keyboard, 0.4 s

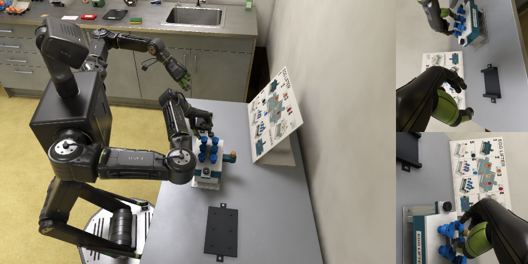R 32 772 775, 30 87 -39, 79 1 61, 22, tips 15 21 124, 15 73 126, 6 43 74, -10 40 66, -21 39 60. L -59 738 1078, 47 85 25, -47 0 88, 39, tips 16 -20 124, 23 -73 125, 7 -74 125, -10 -40 66, -21 -39 59. Base. Camera 938, 1 70 71, 100 -1 0

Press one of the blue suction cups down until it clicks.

R> r16 x1 L> x1
